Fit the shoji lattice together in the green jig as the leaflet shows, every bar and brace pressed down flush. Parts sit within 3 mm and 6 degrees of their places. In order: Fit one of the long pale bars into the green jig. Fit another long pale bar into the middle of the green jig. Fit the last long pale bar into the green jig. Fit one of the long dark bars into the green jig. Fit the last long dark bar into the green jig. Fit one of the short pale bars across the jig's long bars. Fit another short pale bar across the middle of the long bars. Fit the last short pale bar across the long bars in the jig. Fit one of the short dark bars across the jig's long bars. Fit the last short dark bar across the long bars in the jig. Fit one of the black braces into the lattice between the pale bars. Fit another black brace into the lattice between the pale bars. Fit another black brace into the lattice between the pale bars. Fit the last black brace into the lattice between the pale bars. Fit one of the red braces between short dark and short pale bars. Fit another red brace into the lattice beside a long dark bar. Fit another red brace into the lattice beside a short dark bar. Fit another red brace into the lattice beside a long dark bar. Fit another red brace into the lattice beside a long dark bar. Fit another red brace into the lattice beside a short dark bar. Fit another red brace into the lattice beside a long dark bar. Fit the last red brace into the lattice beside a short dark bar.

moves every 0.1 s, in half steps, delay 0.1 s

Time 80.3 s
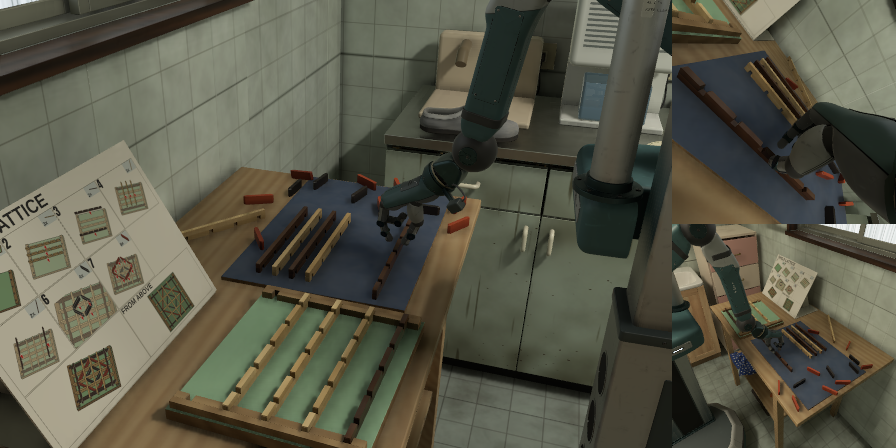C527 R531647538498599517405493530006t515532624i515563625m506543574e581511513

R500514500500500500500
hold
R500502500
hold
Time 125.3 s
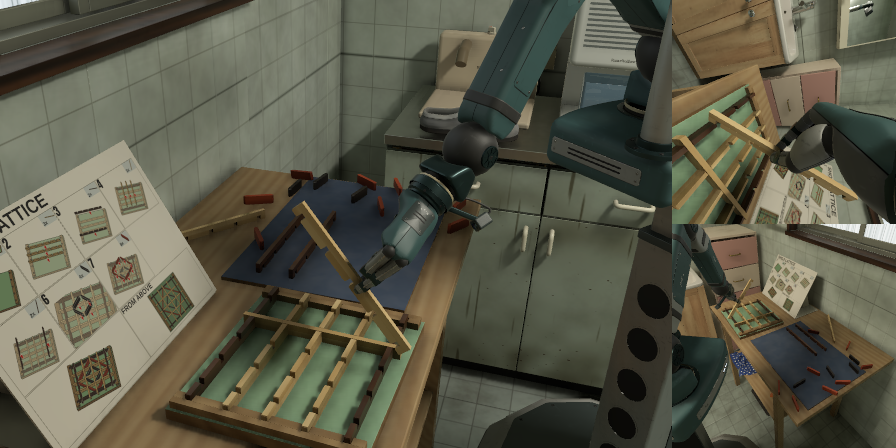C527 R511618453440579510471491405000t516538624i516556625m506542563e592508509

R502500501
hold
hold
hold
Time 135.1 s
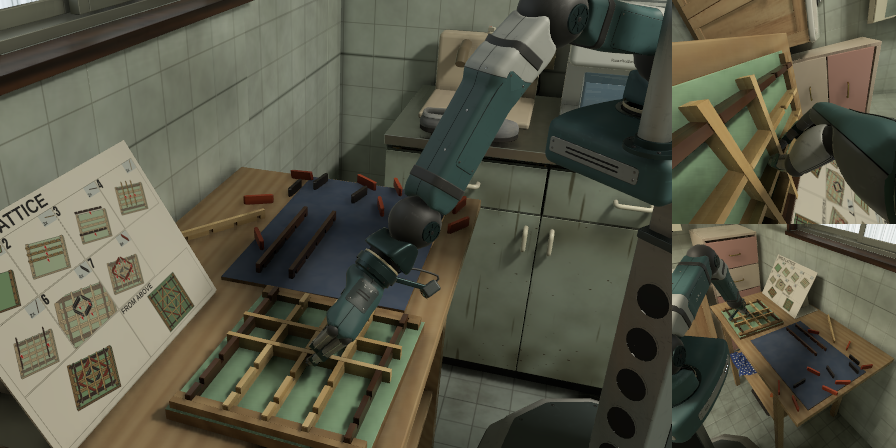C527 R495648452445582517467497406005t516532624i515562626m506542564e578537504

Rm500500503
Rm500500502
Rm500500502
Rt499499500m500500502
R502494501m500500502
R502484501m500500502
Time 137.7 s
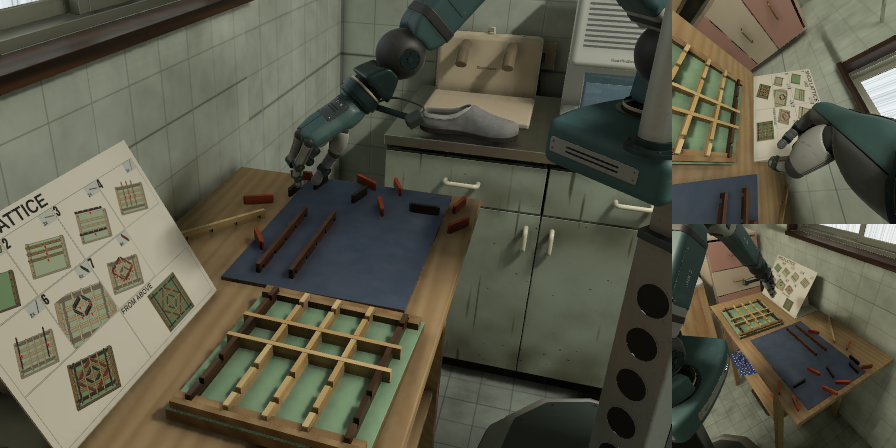C527 R490600505475596514416486448007t515531624i515562626m506544574e591497534

R488498593485532493500
R490500594485534493500
R490500594485532493500
R491498589487532494500
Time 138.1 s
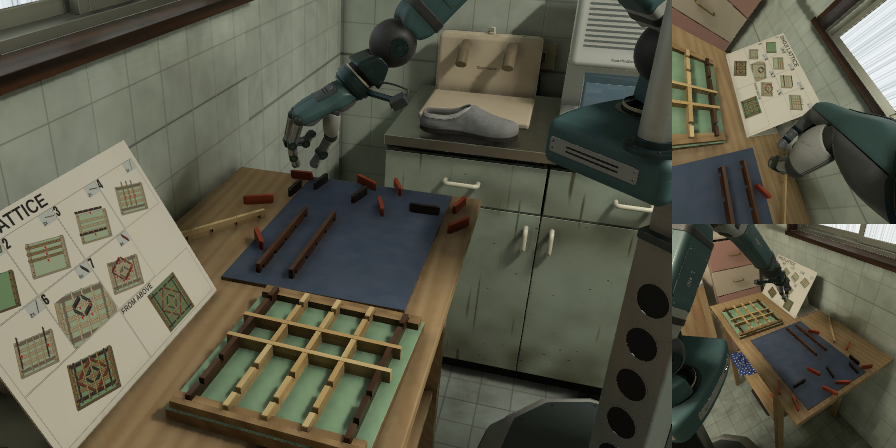C527 R489600524483598508405486472007t515531624i515562626m506544574e591496542

R492498575488526496500
R494500553491518498500
R496500530496510499500
R499500514
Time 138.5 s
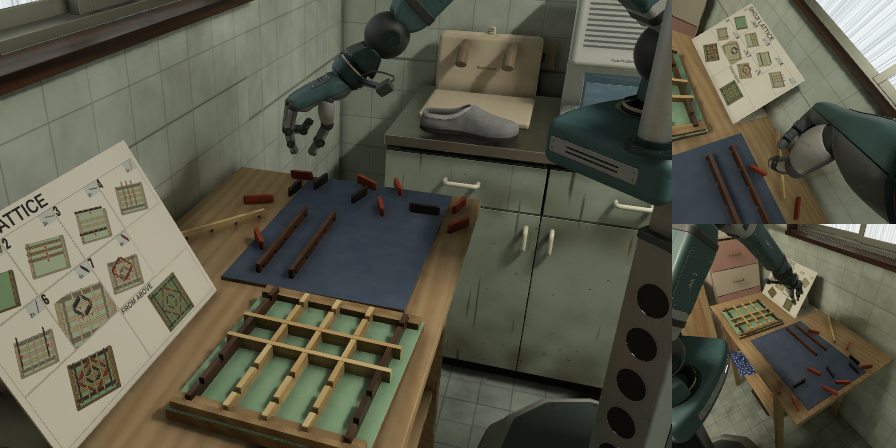C527 R487600535486599503402486487007t515531624i515562626m506544574e591496546

hold
R500500503
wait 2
B500500501
B500500508
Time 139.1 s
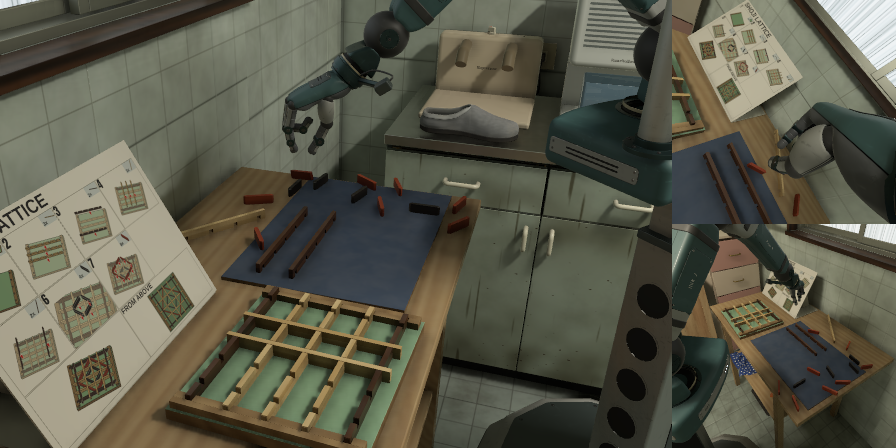C527 R487600536486599503402486487007t515531624i515562626m506544574e591496546

B501500520
R500498497 B501500534
B502500547
R501500498 B502500558
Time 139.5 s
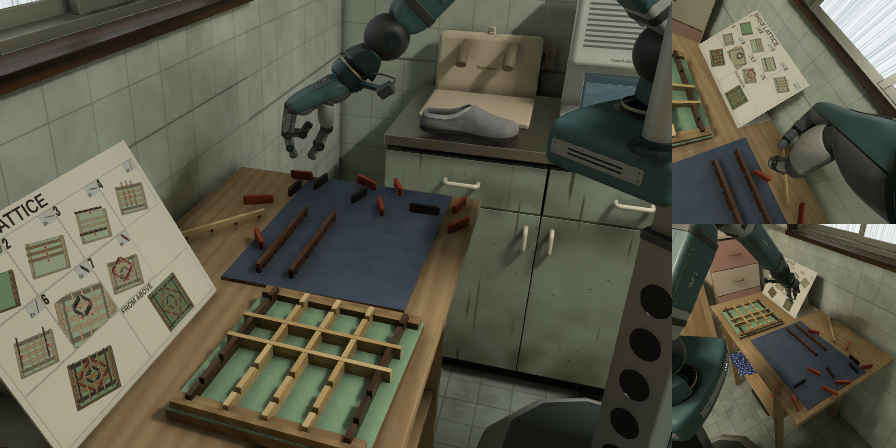C527 R488600524486599502403486480007t515531624i515562626m506544574e590496540

R501500498 B503500566
B503500571
B503500574
B502500574
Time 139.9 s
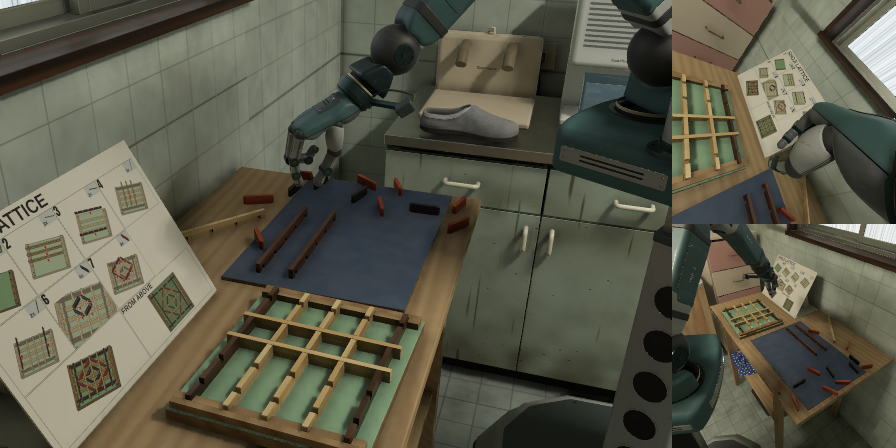C527 R493600491486599499409486461007t515531624i515562626m506544574e590496528

B502500571
B502500564
B502500555
B502500545
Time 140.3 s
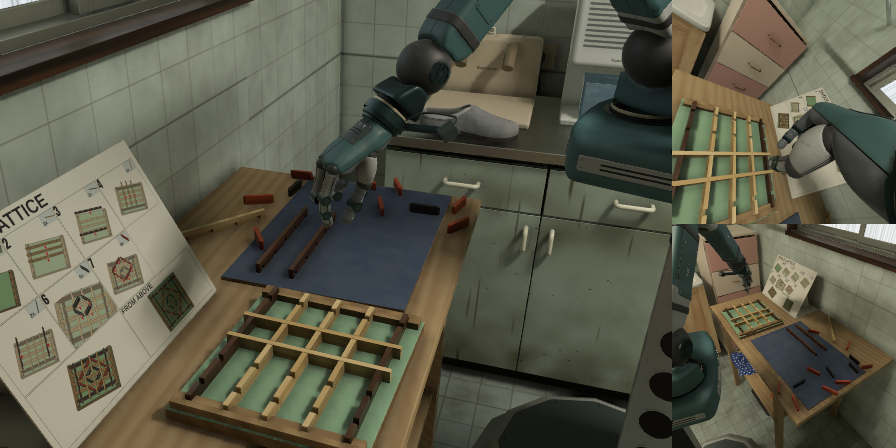C527 R504600463486599497418486445007t515531624i515562626m506544574e591496519

B501500532
R499500502 B500500518
hold
R500500503
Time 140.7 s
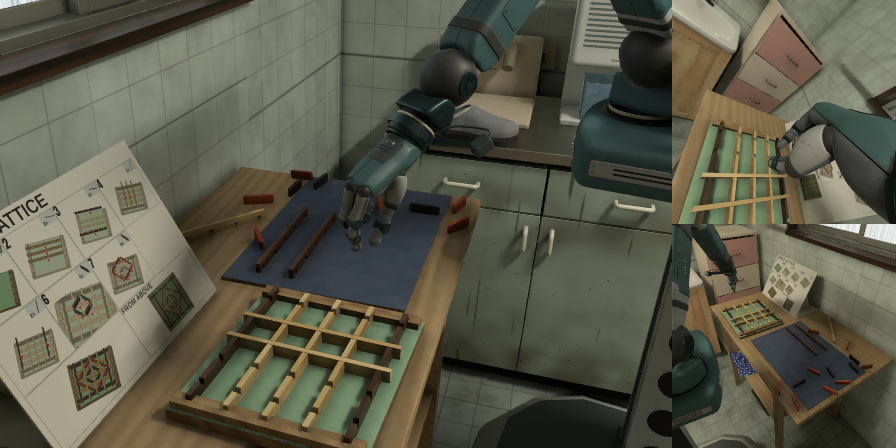C527 R512600449486599495424486437007t515531624i515562626m506544574e593496513

hold
hold
hold
R500502500
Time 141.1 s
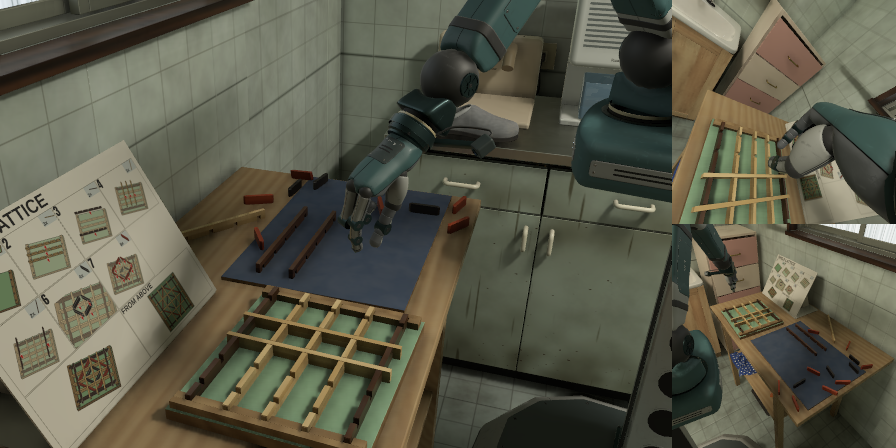C527 R512600449486599495424486437007t515531624i515562626m506544574e593496513

R500510500e500512500
R500524500e500524500
R500536500e500536500
R500546500e498542499
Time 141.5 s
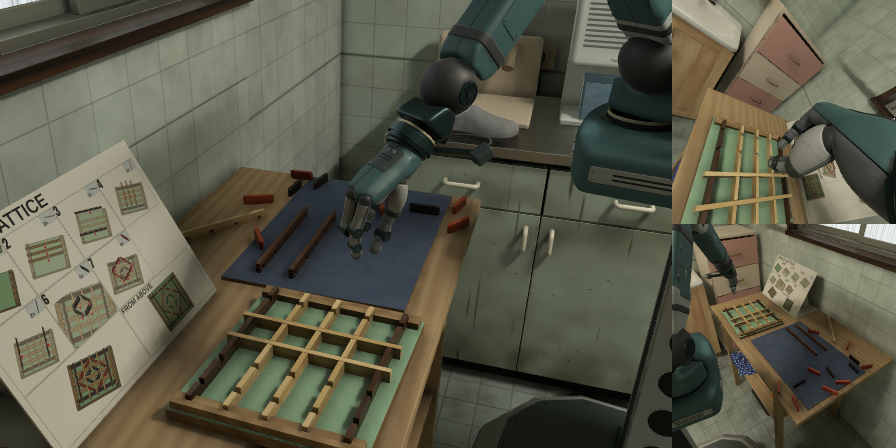C527 R512605449486599495424486437007t515531624i515562626m506544574e593500513

R500552500e497546498
R500548500e498544499
R500542503e500542500
R500540503e502540501
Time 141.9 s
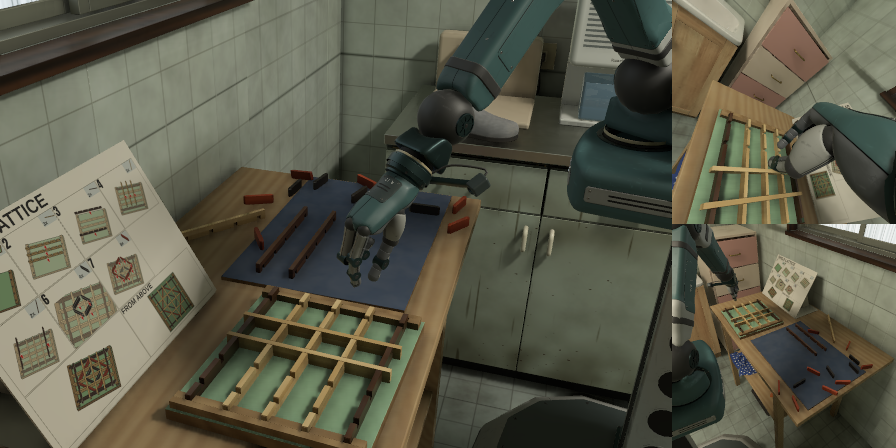C527 R512615449486599495424486437007t515531624i515562626m506544574e593510513

R500540500e500540500
R500540500e500540500
R500538500e500540500
R500538500e502540501
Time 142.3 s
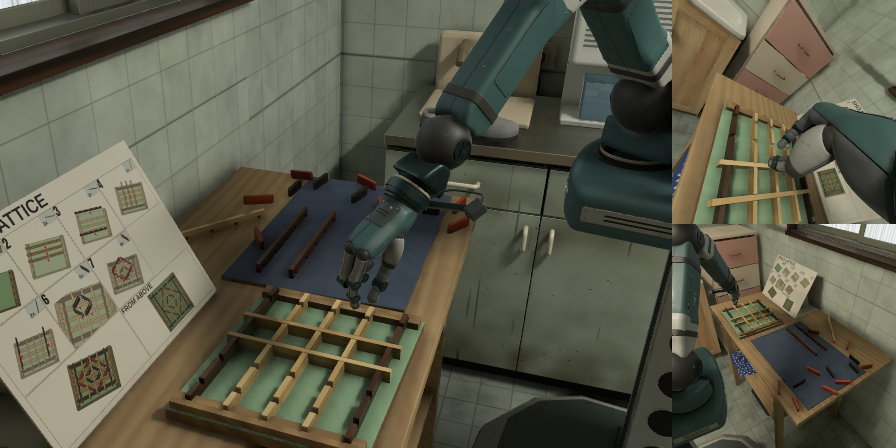C527 R512624449486599495424486437007t515531624i515562626m506544574e593519513

R500542500e500542500
R500542500e500542500
R500538500e502540501
R502534501e503538502
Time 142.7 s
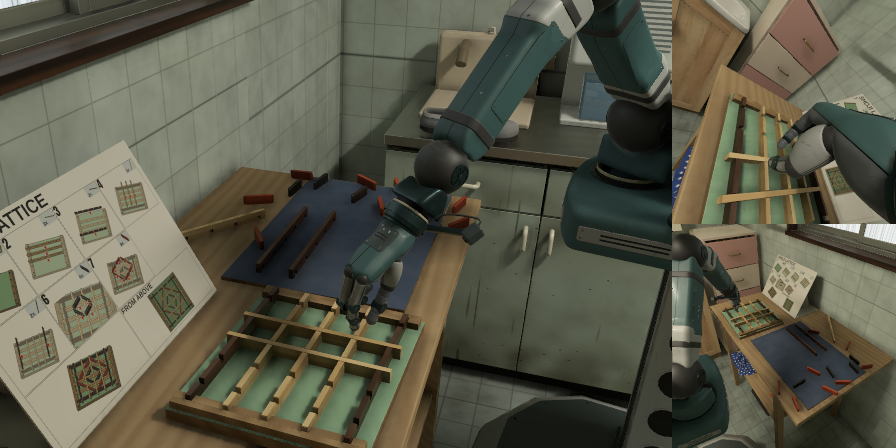C527 R512632449486599495424486437007t515531624i515562626m506544574e593526513

R502528501e505536504
R500516500e503522502
hold
hold
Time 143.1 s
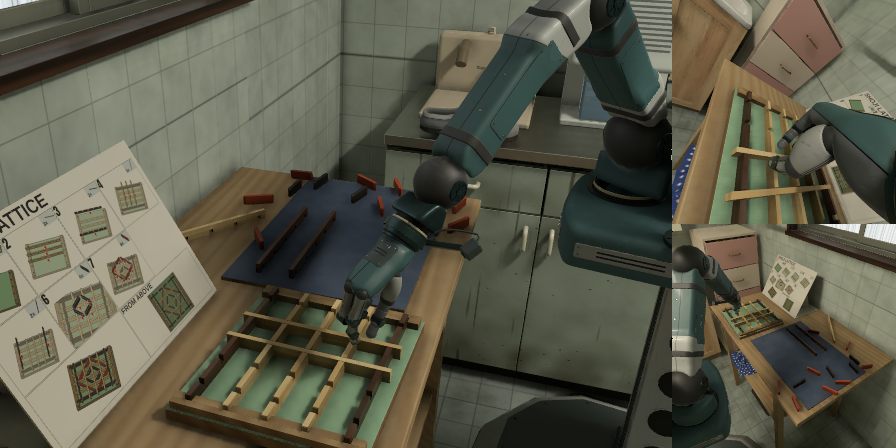C527 R512637449486599495424486437007t515531624i515562626m506544574e594533513

hold
hold
hold
R492500517497506498500
R484500536494514495500
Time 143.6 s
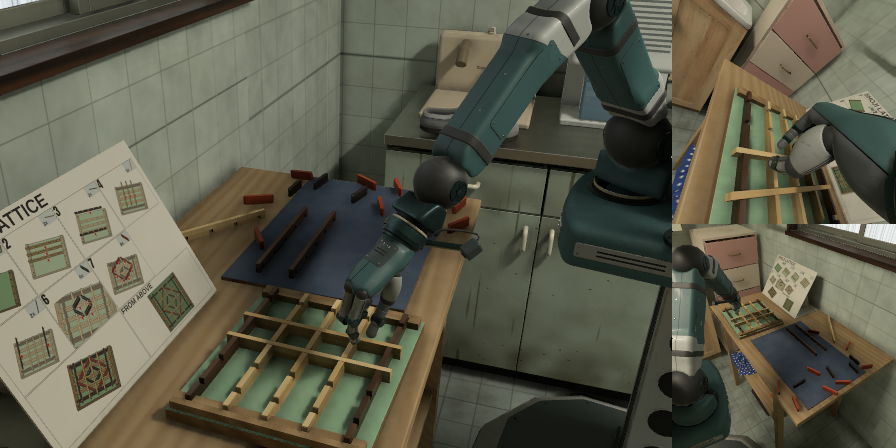C527 R511637450487599495422486438007t515531624i515562626m506544574e593532514

R475500554492522491500
R470500568490528490500
R466502575489532489500
R465500577487532490500
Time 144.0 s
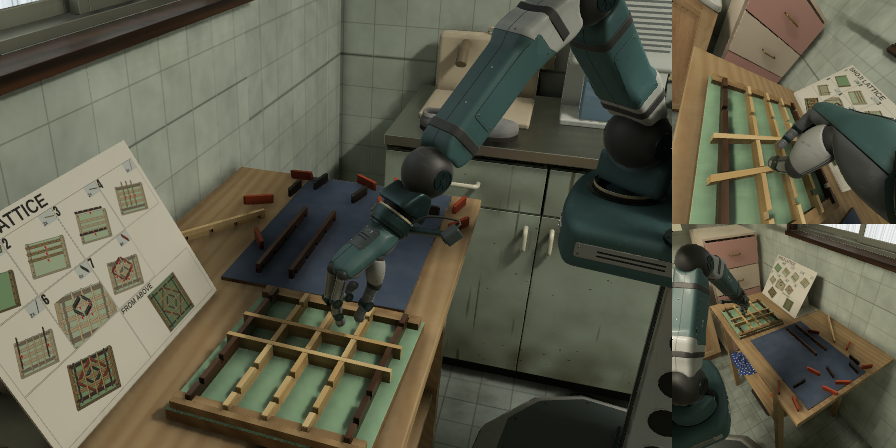C527 R506637461491599491413488453007t515531624i515562626m506544574e592532517

R465500577487532490500
R465500577487532490500
R465500577487532490500
R465500577487532490500
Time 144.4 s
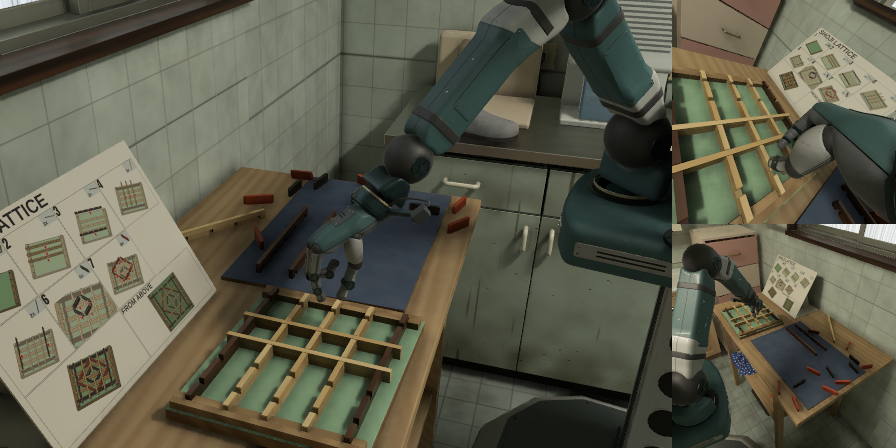C527 R499637479496598481402492480007t515531624i515562626m506544574e589531525

R465502577488532493500
R465502580488532493500
R462500580488532493500
R458500579488532493500
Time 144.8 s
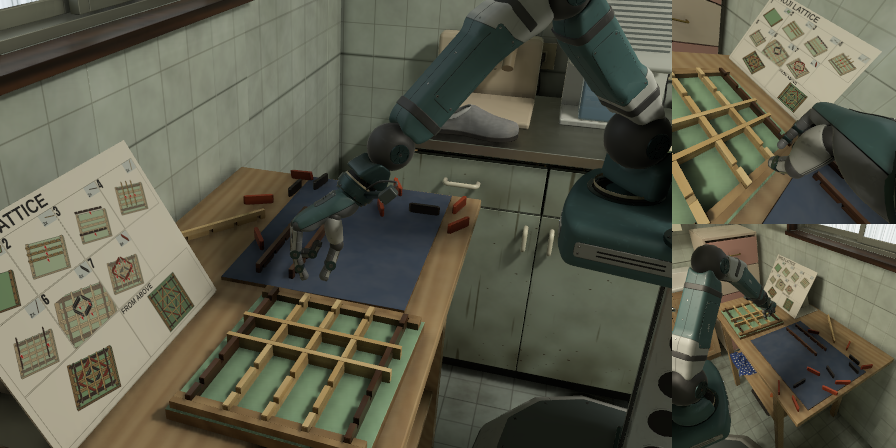C527 R491637495496596473400498505007t515531624i515562626m506544574e587531531

R452502580487534494500
R448502582487534494500
R440500583488532496500
R434500583488532496500
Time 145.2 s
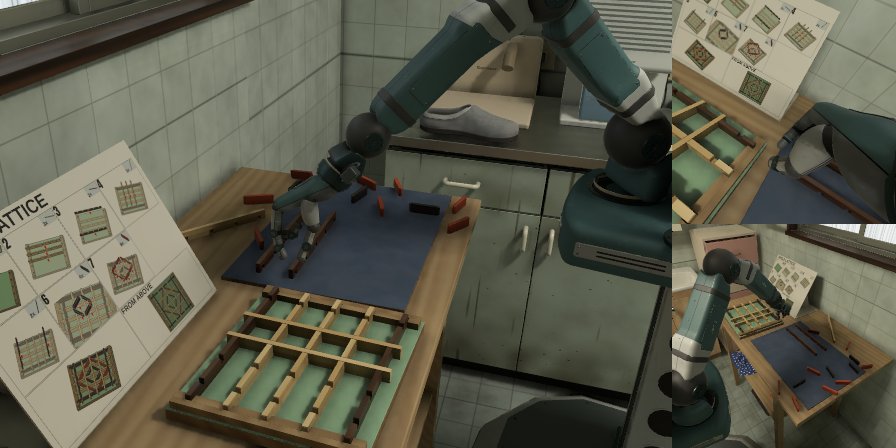C527 R482637509493594465404503527007t515531624i515562626m506544574e583533535

R433502585488532496500
R433502585487532497500
R433500585487532497500
R432500586487532497500
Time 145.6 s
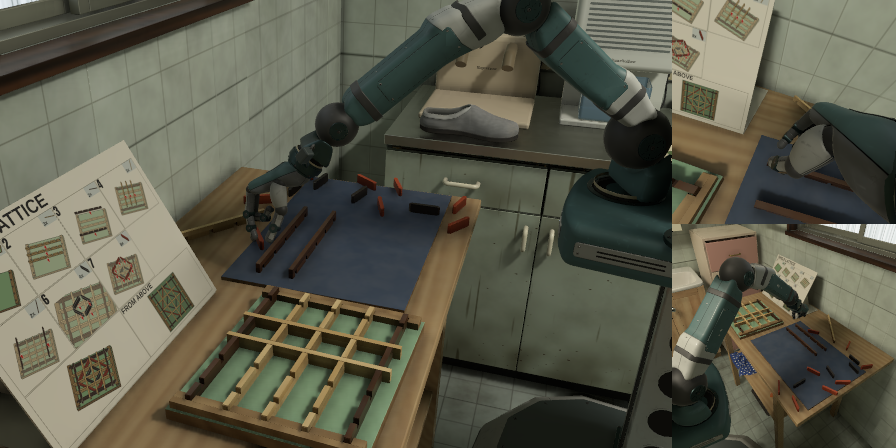C527 R465637528486590458414511550007t515531624i515562626m506544574e574542542

R432502584487530497500
R432502584487530497500
R432502584487530500500
R434500583487528500500
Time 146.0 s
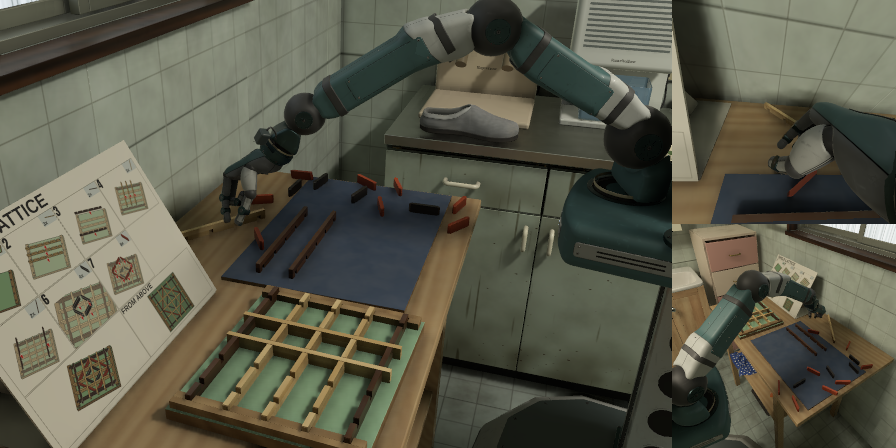C527 R452637543480586453426518565007t515531624i515562626m506544574e567550547

R437500580487528500500
R439500574487526500500
R454502558492518501500
R473502537494512501500
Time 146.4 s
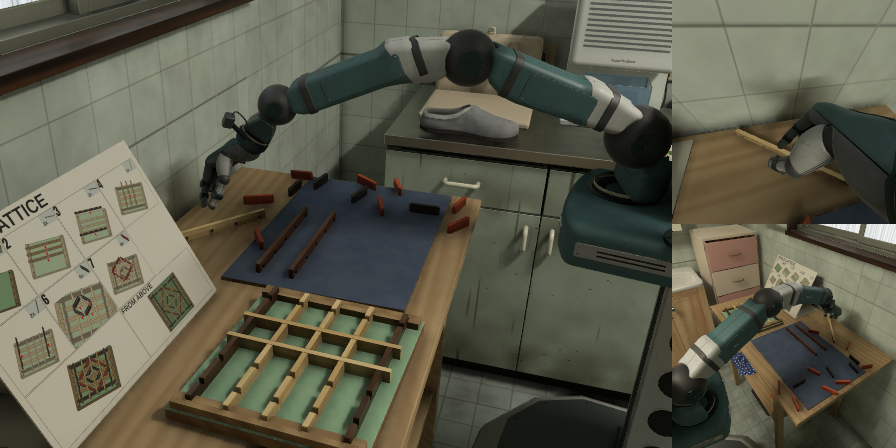C527 R438637559471582451441525576007t515531624i515562626m506544574e560565554

R488498519
hold
hold
hold
hold
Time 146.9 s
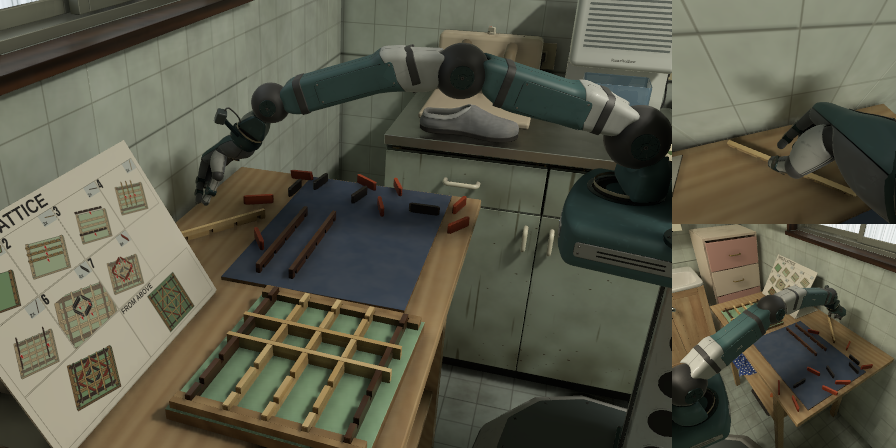C527 R436637562469581450443526578007t515531624i515562626m506544574e558571556

hold
R498500499
hold
R498500499
hold
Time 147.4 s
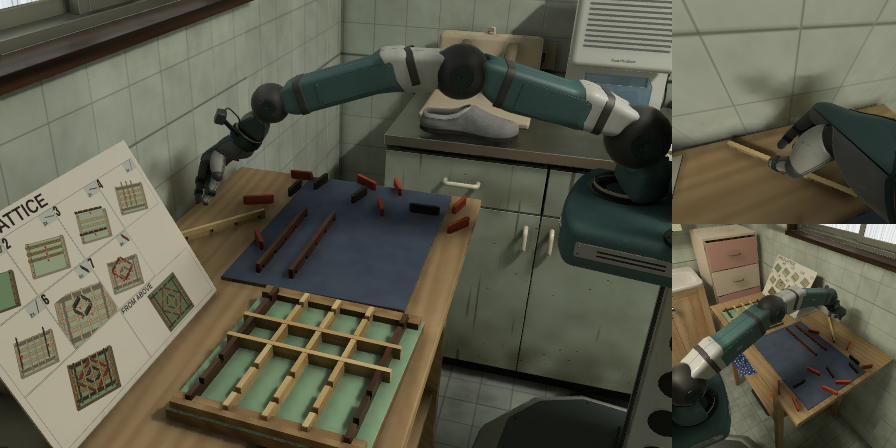C527 R436637562469581450443526578007t515531624i515562626m506544574e557572556

hold
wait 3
R500516500
R500536500
R500550500
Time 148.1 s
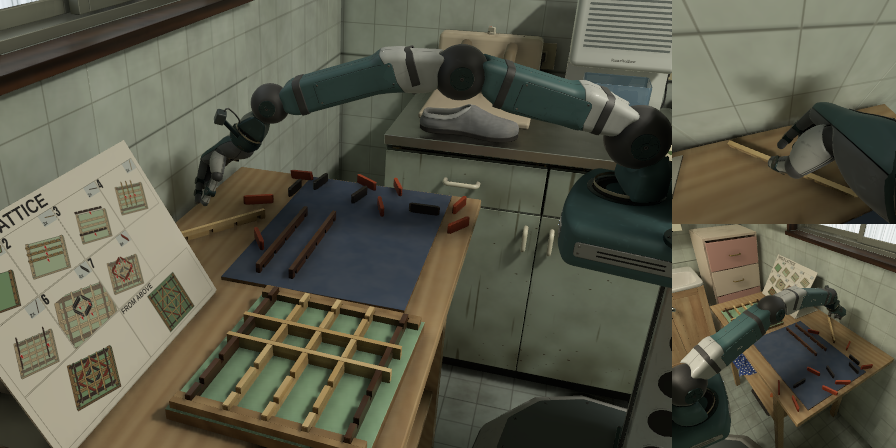C527 R436640562469581450443526578007t515531624i515562626m506544574e557573556

R500554500
R502550501
R502538501
R500524500
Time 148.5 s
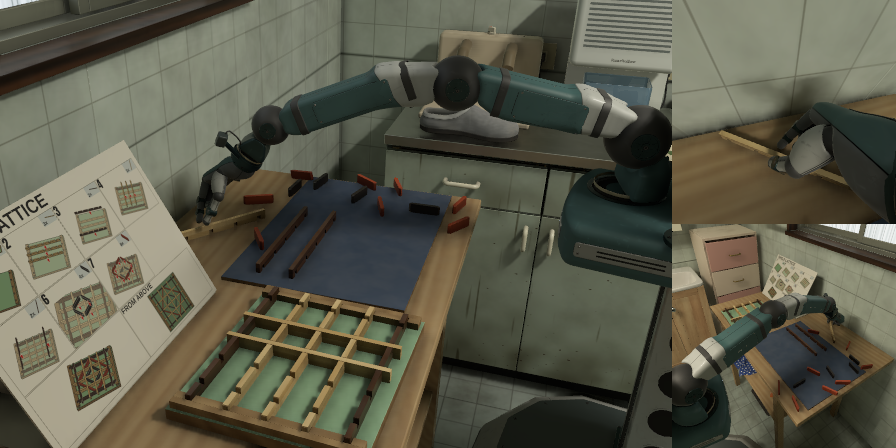C527 R436651562469581450443526578007t515531624i515562626m506544574e556578556

R500514500
R500508500
hold
hold
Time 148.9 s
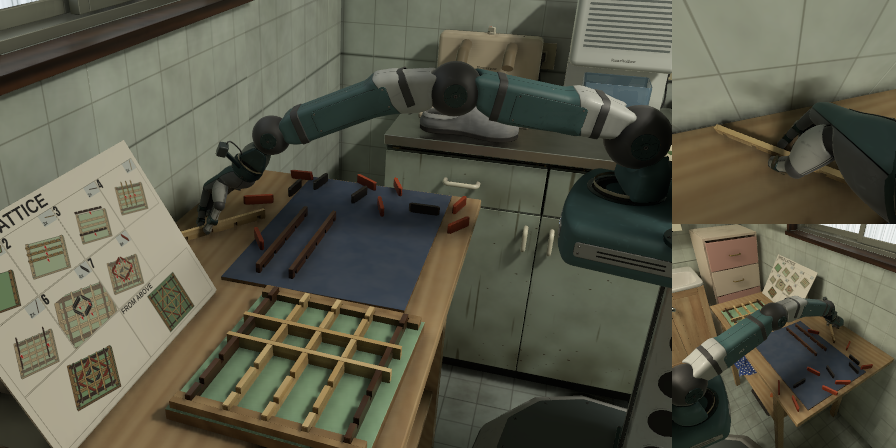C527 R436654562469581450443526578007t515531624i515562626m506544574e555580556

Rt500505500i501494500
hold
Rt500505500i501494500
Rt500505500i501494500
